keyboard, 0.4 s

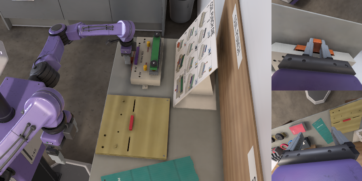R -250 794 389, 1 100 1, 23 -1 97, 94. L -102 1146 1032, 0 100 0, 11 0 99, 25. Base. Camera 1148, -5 81 59, 100 6 0

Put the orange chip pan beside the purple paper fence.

L> d8 s1 x24
